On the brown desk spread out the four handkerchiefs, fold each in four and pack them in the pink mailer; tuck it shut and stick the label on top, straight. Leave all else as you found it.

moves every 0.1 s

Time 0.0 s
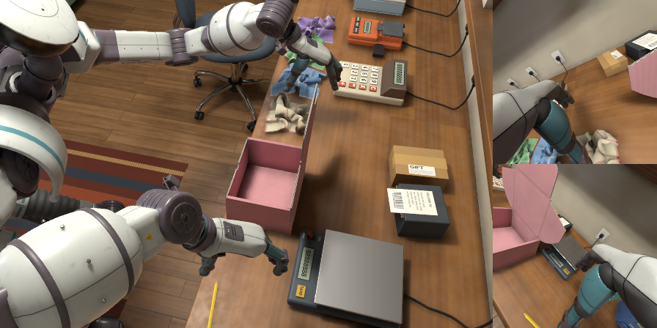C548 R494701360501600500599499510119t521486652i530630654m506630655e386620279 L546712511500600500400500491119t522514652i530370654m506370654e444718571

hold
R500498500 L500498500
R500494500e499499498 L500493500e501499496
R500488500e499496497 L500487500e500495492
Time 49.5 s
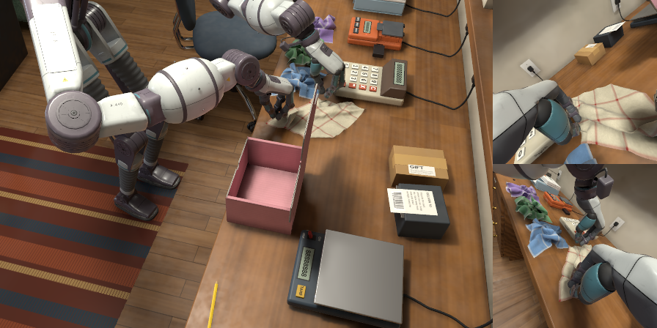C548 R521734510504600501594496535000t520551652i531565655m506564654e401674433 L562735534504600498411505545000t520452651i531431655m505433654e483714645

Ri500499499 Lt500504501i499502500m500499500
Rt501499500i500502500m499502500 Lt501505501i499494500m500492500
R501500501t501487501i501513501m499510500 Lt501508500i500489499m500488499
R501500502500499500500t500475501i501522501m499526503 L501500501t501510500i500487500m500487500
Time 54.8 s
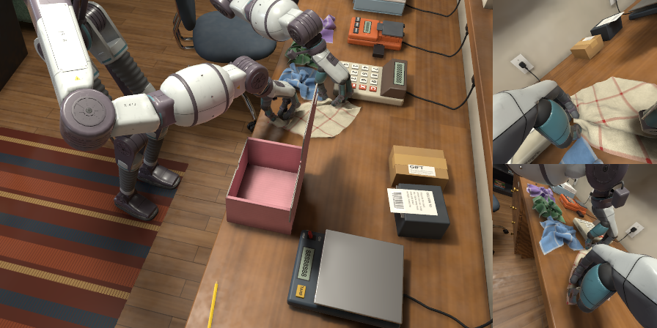C548 R524742516502600501587498549015t523544650i530576652m506583652e408675436 L567744534502600499412502548015t522455650i529422653m506417653e484713644

Rt499486503i500510502m499504502 Lt499515503i500491502m500496501
Rt499485503i500510502m499504502 Lt499515503i500491502m500496501
Rt499486503i500509502m500504502 Lt499515503i500492502
R500506499t499487502i500506501m500504501 Lt499514502i501495501
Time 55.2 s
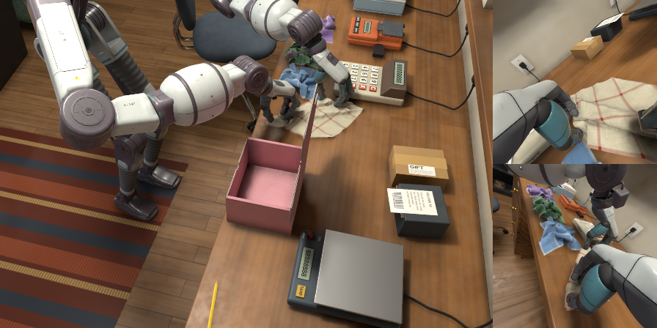C548 R524742516502600501587498549031t522534652i530587655m506586654e408675436 L567743534502600498412502548031t522465652i530413655m506413654e484713644

Rt499487502m500504501 Lt499514502i501496500
Rt499488501i500503500 Lt499513501
R499506498t500489501 Lt499512501
R499505498t500491501i500501500 L499506501t499510501i500498500
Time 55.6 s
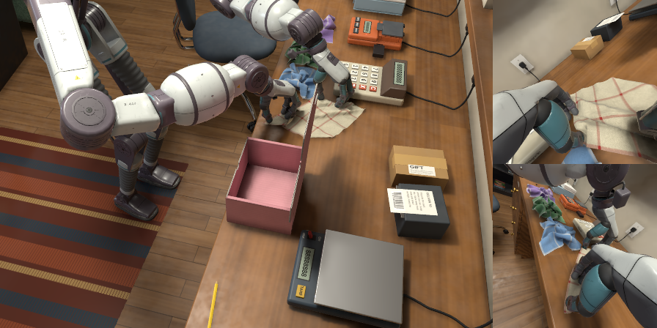C548 R524742516502600501587498549039t521529653i530589655m506588654e408675436 L567743534502600499412502548039t521471653i530410655m506413654e484713644

Rt500497501i500499500m500501500 L499505501t500501501i499504500m500501500
Rt501510499i500493499m500497500 Lt500495500m500502500
Rt502522495i500485497m500492498 Lt502482496i499512497m500506498
Rt503532490i499480494m500489496 Lt503470492i500519495m500510497
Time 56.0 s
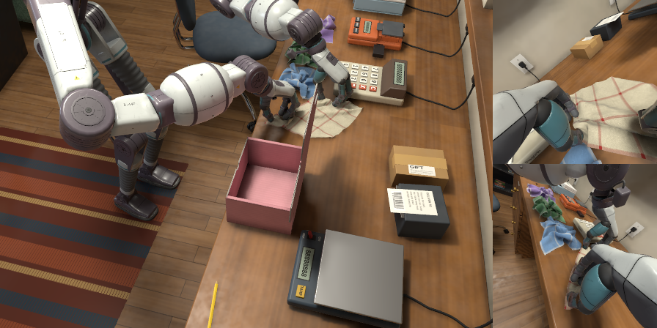C548 R523742516501600501587498549016t523543650i530578653m506582653e408675436 L566744534501600499412501548022t522461651i529420653m506418653e484713644

Rt502522493i499486496m500491498 Lt502476493i500514496
Rt500504500i500497500m500497501 Lt500493499i500505500m500504500
R500502499t499492504i500503502 L500502500t499505503i500498502
Rt499491504i500504502 Lt499507503i500497502m500500501
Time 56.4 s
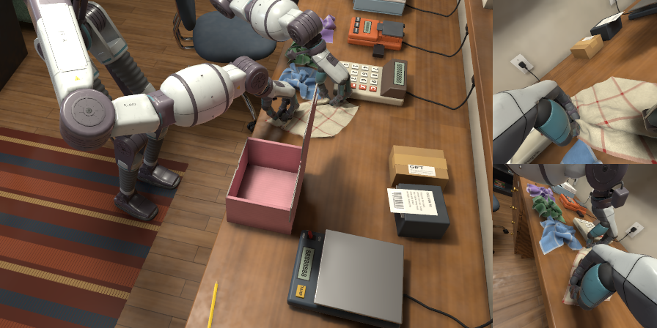C548 R524743516502600501587498549003t523551649i529572652m506576652e408675436 L567744534502600499413502548003t523450649i529428652m506424652e484714644

Rt499492504i500503502m500500502 Lt499507503m500501501
Rt499494503i500503502 Lt499506502i500496502m500501501
Rt499495502i501503502 Lt499507502i500495502m500500501
Rm500500501 Lt499507502m500500501
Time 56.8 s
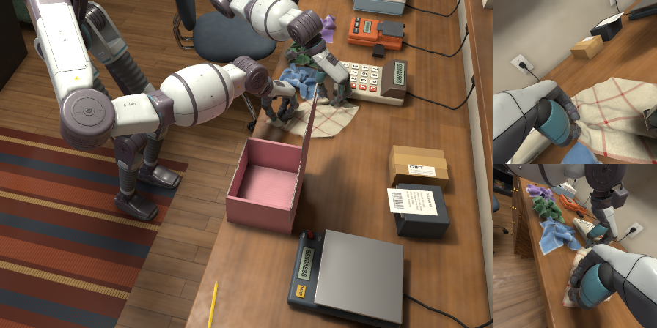C548 R524742516502600501587498549009t522546651i530574653m506576653e408675436 L567744534502600499413502548009t522454651i529426653m506424654e484713644

hold
Rt500496501i500502501
Lt500505502
Li500497501
Rt499495502i500504501m500502501 Lt500507502i500496501m500498500
Rt499491502i500507501m500505501 Lt499510502i500494501m500495500
Rt499489502i500508501m500508501 Lt499512502i500493501m500493500
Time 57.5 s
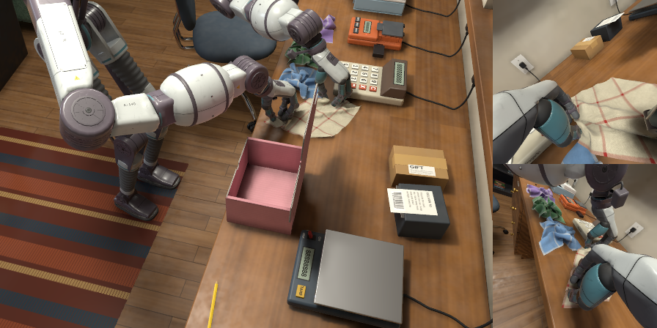C548 R524742516502600501587498549014t522543652i530578654m506578654e408675436 L567744534502600499413502548016t522457652i530421654m506421654e484713644

Rt499488501i500507500 Lt499512502
Rt500488501i500505500m500506500 Lt499512501i500495500
R499505499t500488501i500504500 Lt500512501
Rt500489502m500504501 Lt500512501
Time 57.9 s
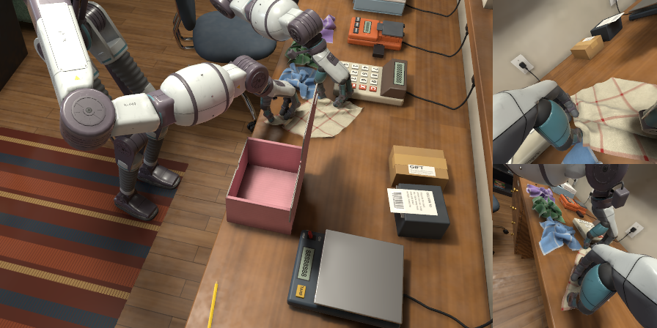C548 R524742516502600501587498549028t521535652i530584654m506584654e408675436 L567744534502600499412502548027t522464652i530416654m506417654e484713644

Rt500490501 Lt500511502i501498501
Rt500495501 Lt500507502
Rt500505500i500496500m500499500 Lt500495500i500504499m500502499
Rt501517496i500489497m500495498 Lt501482496i499512497m500506498
R500506499t503529491i500482495m500491497 Lt503470491i499519494m500510497
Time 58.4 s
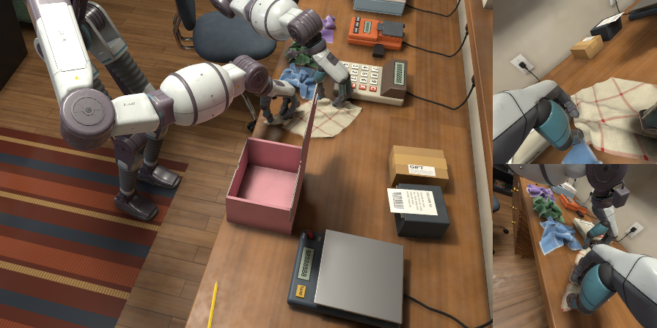C548 R523742516501600501587498549023t521538652i530580654m506583654e408675436 L566744534501600499413502548021t521462652i530421653m506419653e484713644

Rt503529490i500483494m500490497 L501505500
Rt502514495i500492497m500495499 Lt501490497i500506498m500505499
Rt500501501i499497500m500499501 Lt500500501i500502501m500501501
R499503500t500495503i499500501m500501502 L500504500t499504502i500499502m500499502
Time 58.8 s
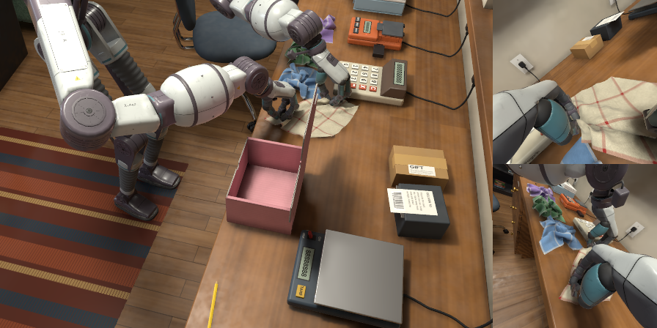C548 R524743516502600501587498549000t523557647i530571651m506574651e408675436 L567744534502600499413502548000t523446648i529429651m506427652e484714644

R500504500t500492504i500501502 Lt499506503
R500505499t500492504i500502502m500501502 Lt499505502i500497501m500500501
R500506499t500494503i500503502 L500506500t499505502i500496502
Rt499494502i500504502 Lt499506502m500500501
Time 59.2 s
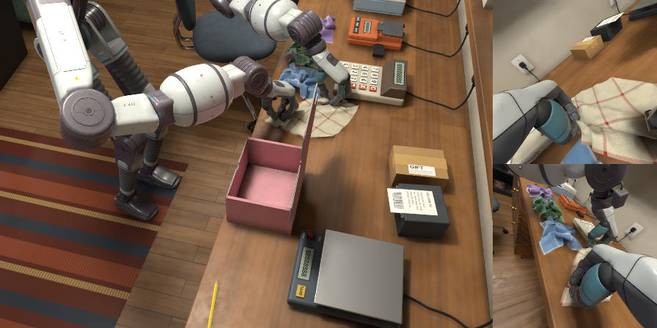C548 R524742516502600501587498549000t522551650i529570653m506574653e408675436 L567744534502600498413503548001t522450650i529429652m506427653e484713644

Lt499507503
R500506499t499494502 L500506501
Rt499493502i500505501m500502501 Lt500508502i500495501m500498500
Rt499489503i500507502m500504502 Lt499511502i501494501m500496500
R500505499t499487503i500508502m500505502 L500506500t499513502i501493501m500495500
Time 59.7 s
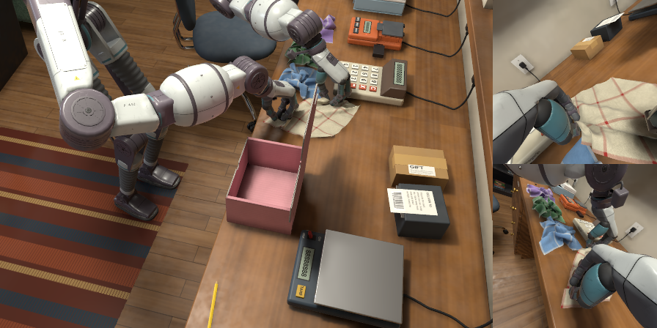C548 R524742516502600501587498549004t522549651i529572653m506574653e408675436 L567744534502600498413503548006t522452651i530426653m506425654e484713644

Rt499487503i500507502m500505502 Lt499512503i500494502m500496501
Rt500487502i501507501m500505501 Lt499512503i500495502
Rt500487502i501506501m500504501 L499506501t499513502i500496501
R499506499t500488502i501505501m500504501 L499506501t500513502i500496501
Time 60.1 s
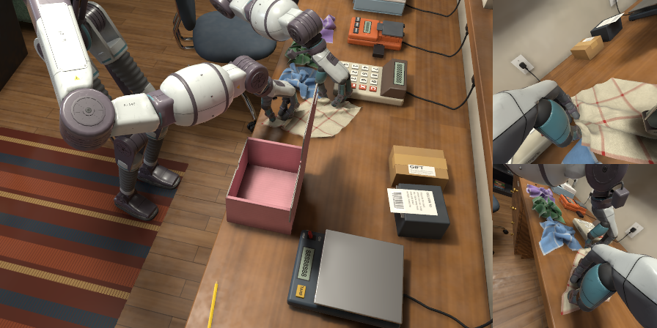C548 R524742516502600501587498549018t522541652i530579654m506579654e408675436 L567743534502600498413503548017t521458652i530422655m506421655e484713644

R499505499t499489502i500504501 L500506501t500512502
Rt499490501 Lt500511502i500497501
Rt500491501
Ri500501500 Lt499509502i500498500
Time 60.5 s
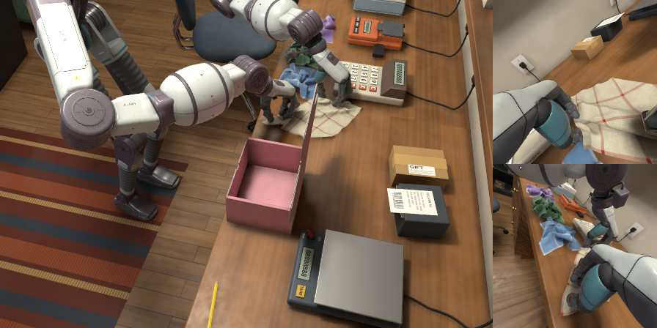C548 R524742516502600501587498549026t521534653i530581655m506580654e408675436 L567743534502600499412502548023t522464653i530420655m506421655e484713644

Rt500502500i500497499m500499500
Rt501510498i500492498m500497499
Rt502517496i499488497m500495498 L499506501
Rt502519495i499489497m500495498 Li500502500
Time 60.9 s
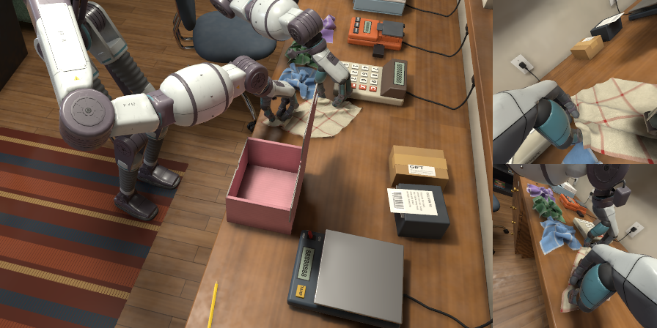C548 R523742516501600501587498549008t522546650i530571653m506577653e408675436 L567743534502600499412502548025t521465653i530419655m506421655e484713644

Rt501511497i500494498 Lt499506502
Rt500502500i500499500
Rt499496502i500502501m500500501 Lt499505501i500501500
Rt499495502
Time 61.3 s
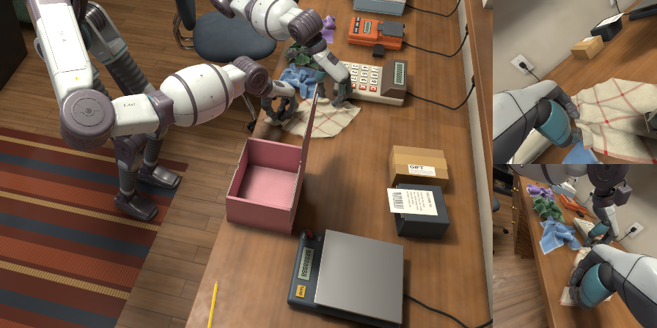C548 R524742516502600501587498549002t522550650i529569652m506575652e408675436 L567743534501600499412502548023t521464654i530421655m506421655e484713644

Rt499494502i500503501 Lt499505500
Rm500501502
Rt499494502i500503502
Lt499504501
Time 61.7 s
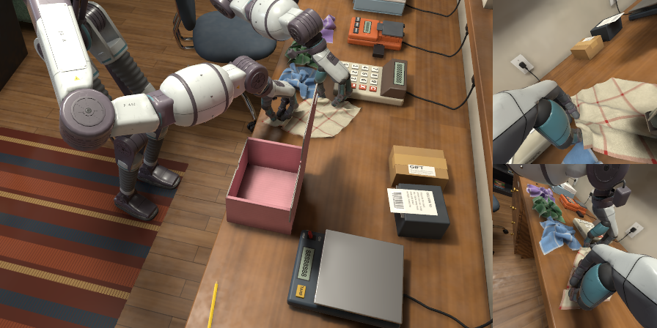C548 R524742516502600501587498549007t522546651i529572654m506574653e408675436 L567743534502600499412502548023t521465653i530421655m506421655e484713644

Li500499500
hold
Rt500497501 L501501500t499505501i500498500m500498500
L501502500t499509500i500494499m500495500
L500502500t499510500i500493500m500494500
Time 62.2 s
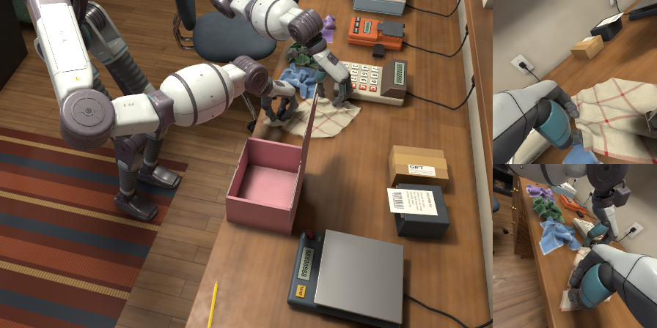C548 R524742516502600501587498549008t522544652i529572654m506574654e408675436 L567743534501600499412502548031t521469654i530417654m506417655e484713644

Rt500497501 L499497500t500508499i500496500m500496500
L499492500
L501488500t501499500
Rm500500501 L501490499t501496500m500501500
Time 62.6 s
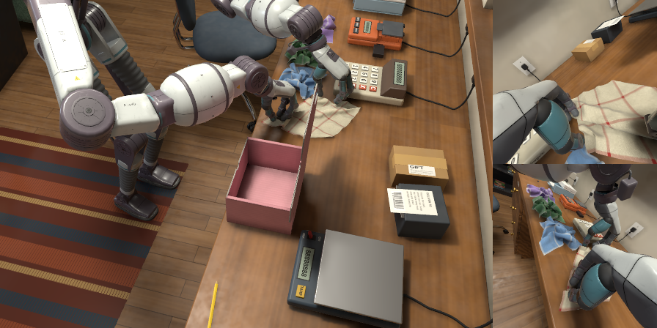C548 R524742516502600501587498549008t522544652i529572654m506574654e408675436 L567740534502600499412502548039t521474653i530415655m506415655e485713644

L500494498t501490499i500504499m500503499
L499497496500501501500t500498500i500501500m500500499
L498500493501502501500t500499500i500499500m500499500
L498502490501502500500
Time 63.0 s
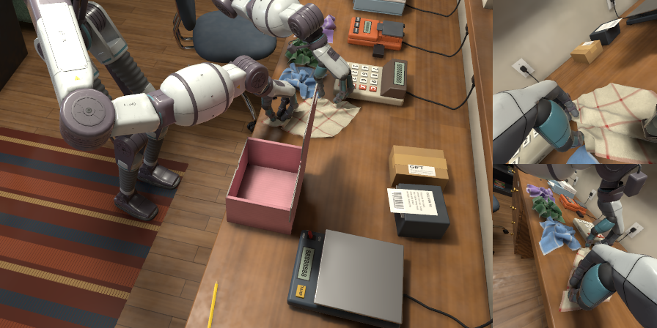C548 R524742516502600501587498549008t522544652i529572654m506574654e408675436 L566738532501600500413501550034t521469653i530415654m506415654e486712643

L498506492
L499509497500501500500
L500511500
L500511500
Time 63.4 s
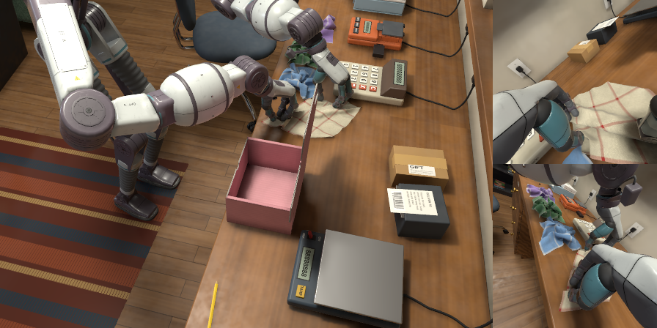C548 R524742516502600501587498549008t522544652i529572654m506574654e408675436 L565742531501600500414501551034t521469653i530415654m506415654e485713641

L500509500
L500506500
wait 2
L501503500
L501504500
hold
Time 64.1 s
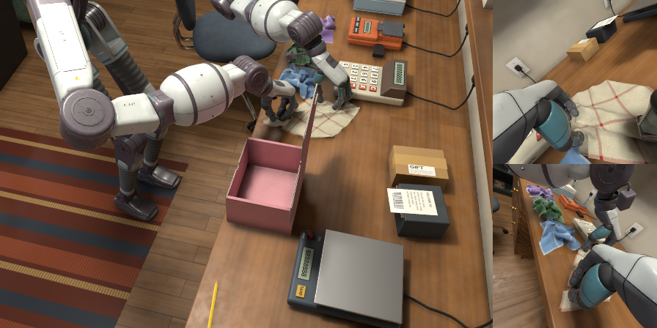C548 R524742516502600501587498549008t522544652i529573654m506574654e408675436 L565743531501600500414501551034t521469653i530415655m506415654e485713642

hold
hold
L500505500
Li500500501
L501504500t500500501
hold
hold
L500505500
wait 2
Lt500498499i500502499
Lt500494499i500505499m500501500
L501504500t501490498i500507498m500502499
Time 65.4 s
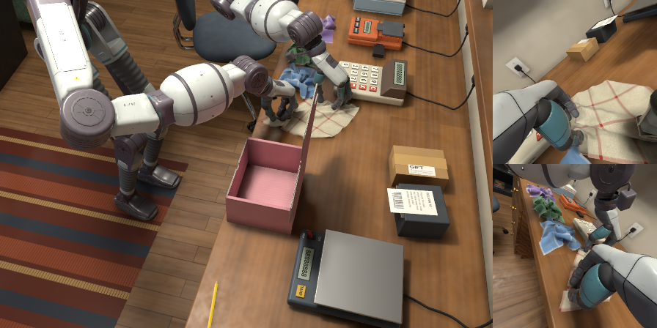C548 R524742516502600501587498549008t522544652i529573654m506574654e408675436 L565743531501600500414501551029t521466653i530418654m506416654e485713641

Lt501486497i500508498m500504499
Lt502480494i500512497m500506498
L500503500t502477492i500515496m500508498
L500503500t502485495
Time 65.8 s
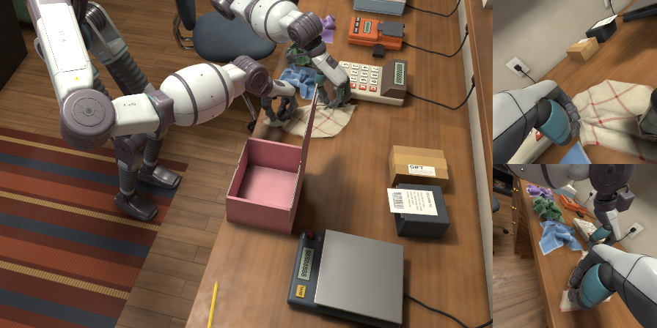C548 R524742516502600501587498549009t522544652i529573654m506574654e408675436 L565744531501600500414501551001t523447648i530429652m506423652e485713641

L500503500t500495499i499505499
L500504500t500500501i499503500m500500501
Lt500503502i500501501
Lt500505503i500500501m500499502
L500505500t500505502i500499501
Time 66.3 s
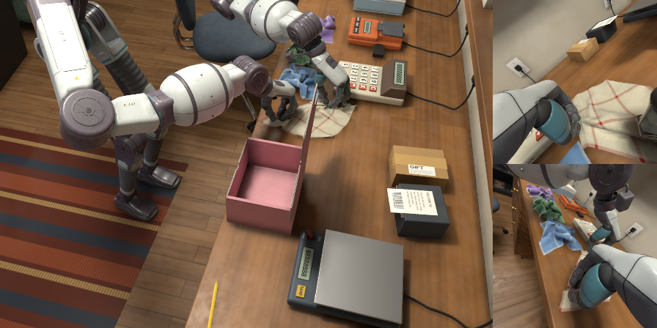C548 R524742516502600501587498549009t522544652i529573654m506574654e408675436 L565744530502600499414502551003t522451650i530430653m506424653e484714642

Lt500504501i500498501
Lt500505501i500495501m500499501
Lt499508502i500493502m500498501
L500505500t499508502i500493502
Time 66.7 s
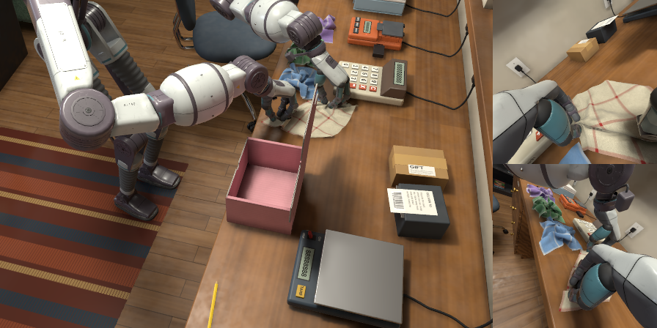C548 R524742516502600501587498549008t522544652i529573654m506574654e408675436 L565744530502600499414502551008t522455652i529428653m506424653e484714642

Lt500504501i500496501
Lt500499500i500499500m500500501
L500505500t501495499i500502500m500502500
Lt501490498i500505499m500503499
L501504500t502482494i500511496m500506498
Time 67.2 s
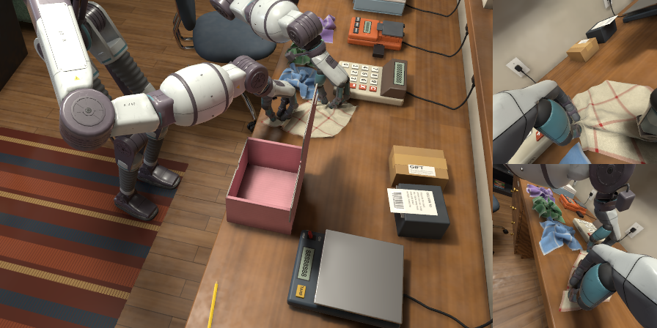C548 R524742516502600501587498549009t522544652i529573654m506574654e408675436 L565744530502600499414502551005t522452651i529429653m506425653e484714642

L500504500t503473488i500518492m500509496
Lt503474487i500518492m500509496
L500504500t503474488
Li499519492
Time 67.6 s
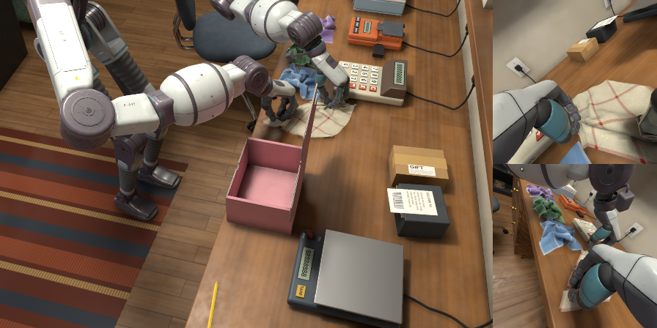C548 R524742516502600501587498549009t522544652i529573654m506574654e408675436 L565744530502600499414502551000t522446649i531430653m506434650e484714642

L500505500t504476489i498520492m501503500
Lt504476489
Lt505475488i498521491m500503499
L500505500i498522491m500504499
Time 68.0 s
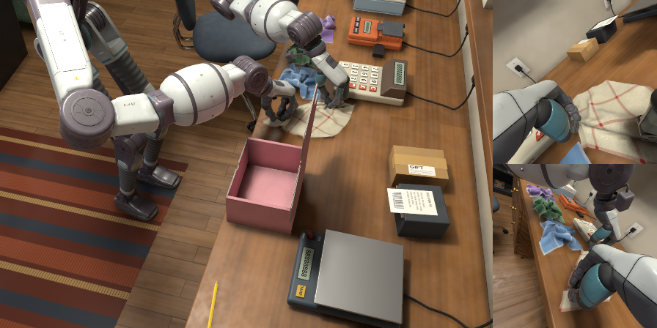C548 R524742516502600501587498549009t522544652i529573654m506574654e408675436 L565744530502600499414502551000t520444649i532430653m506435651e484714642

hold
Lt506477489
Lt507476489i499522491m500505498
hold
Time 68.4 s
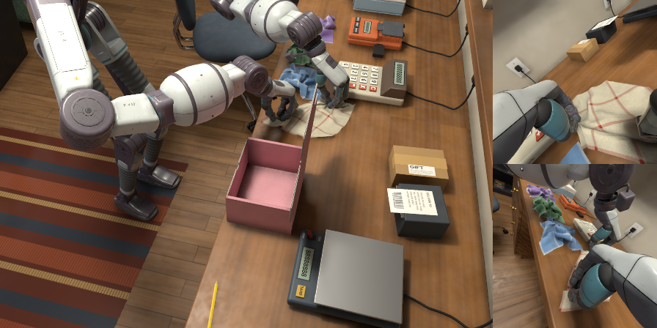C548 R524742516502600501587498549009t522544652i529573654m506574654e408675436 L565743530502600499414502551000t519443649i531431654m506435651e484714641

Lt507475488i498523490m501506498
Rt500496501i500502500m500502500
Ri500504500m500503500 Li495516492m501507497
Rt500495501 Li494514493
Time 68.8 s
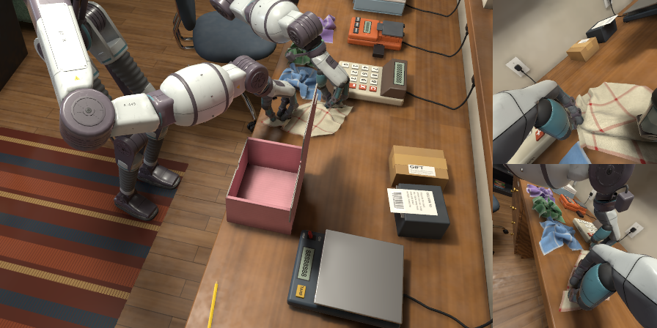C548 R524742516502600501587498549010t522544652i529574654m506575654e408675436 L565744531502600499414502551000t521438648i535440651m506434652e484714642

Rt500499500i500499500m500500501 Li494513494m500508496
Rt500504499i500494499m500497500
Rt501511497i500490498m500495499 Lt506480490i496514493
Rt502516495i500489496m500495498
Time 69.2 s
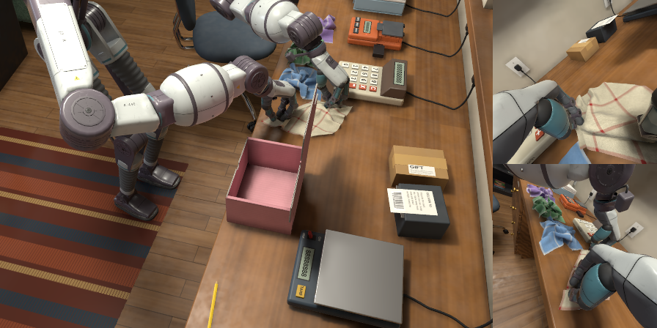C548 R524742516502600501587498549003t522548651i529569653m506572653e408675436 L565744530501600499414502551000t521435647i535443651m506434652e484714642

Rt503522491i500486494m500493497 Li494510495m501509496
Rt503524489i500484493m500492497
R500504500
Rt504522490i499483493m500495499 Li496512493
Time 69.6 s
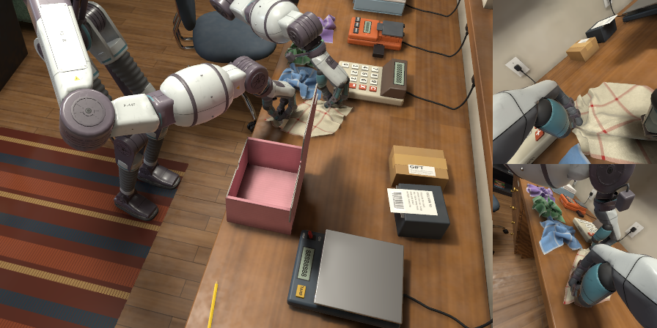C548 R524742516502600501587498549000t521557649i531567652m506565650e408675436 L565744530501600499414502551000t520434646i532442651m505434653e484714641

R500505500t504522490i498482493m500496499 Li496513493
Rt504523489i498481492m501496498
Rm501496498
R499505500t505523489 Li495511494
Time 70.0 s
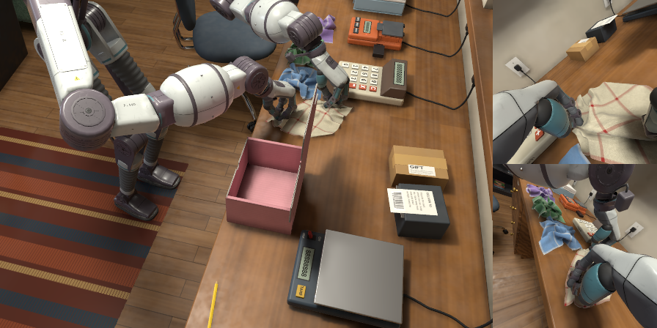C548 R524742516502600501587498549000t521559648i535563652m506564651e408675436 L565744530501600499414502551000t521433646i534443651m506434652e484714641

Ri494485493m500494498
hold
Li497512494
R500505499t505520490i495484492m501493497
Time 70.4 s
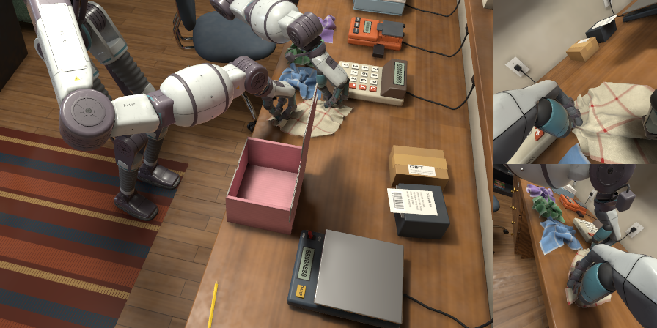C548 R524742516502600501587498549000t520561648i534563652m506565652e408675436 L565744530501600499414502551000t520433646i533443651m505434653e484714641

hold
Ri494485493
Rm500492497
hold
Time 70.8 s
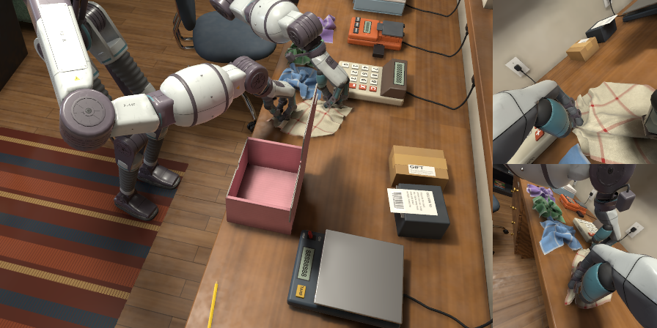C548 R524742516502600501587498549000t518564647i530561652m505566652e408675436 L565744530502600499414502551000t521433646i534443651m506434653e484714641

Ri498484492
hold
Rt507518491
Ri495487494
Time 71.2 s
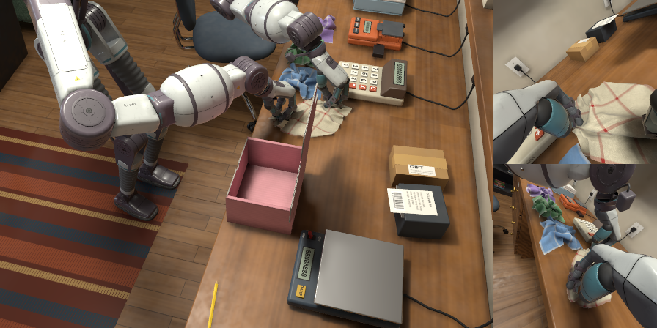C548 R524743516502600501587498549000t521565647i535558651m505565652e408675436 L565744530501600499414502551000t521433646i534443651m506434652e484714641

Ri494488494
hold
Ri497485492m501491496
Rt508518491
